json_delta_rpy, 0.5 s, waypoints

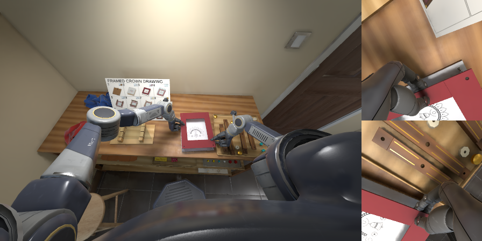R 356 -290 861, 19 78 -60, -30 -54 -79, 1, tips 13 39 125, 25 54 127, 7 56 126, -10 43 55, -22 41 51. L 508 -122 860, -7 -80 -59, 3 -59 80, 2, tips 15 -37 125, 24 -54 126, 6 -54 125, -11 -43 56, -22 -42 51. Base. Head -13 57. Camera 102 -18 1576, 52 -12 -84, -22 -97 0

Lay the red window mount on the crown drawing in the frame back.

{"right": {"position": {"x": 0.5, "y": -0.7, "z": -0.9}, "rotation": {"roll": -3.8, "pitch": -3.6, "yaw": 0.6}, "grip": 0.00, "thumb": {"thumb_x": 2.9, "thumb_y": 14.2, "thumb_z": -4.2}, "index": {"index_x": -3.0, "index_y": -10.7, "index_z": -3.6}, "middle": {"middle_x": -1.0, "middle_y": -10.0, "middle_z": -5.0}, "ring": {"ring_x": -0.3, "ring_y": -0.6, "ring_z": 0.0}, "little": {"little_x": 0.4, "little_y": 0.0, "little_z": 0.0}}, "left": {"position": {"x": -1.5, "y": -0.6, "z": -1.8}, "rotation": {"roll": -3.7, "pitch": -3.7, "yaw": 0.3}, "grip": 0.00, "thumb": {"thumb_x": 2.4, "thumb_y": -14.2, "thumb_z": -4.9}, "index": {"index_x": -2.7, "index_y": 11.5, "index_z": -4.3}, "middle": {"middle_x": -0.6, "middle_y": 5.3, "middle_z": -3.2}, "ring": {"ring_x": -0.2, "ring_y": -0.2, "ring_z": 0.0}, "little": {"little_x": 0.4, "little_y": 0.0, "little_z": -0.1}}, "base": {"forward": -0.1, "left": 0.0, "turn_left": 0.0}, "head": {"pan": 0.1, "tilt": -0.1}}
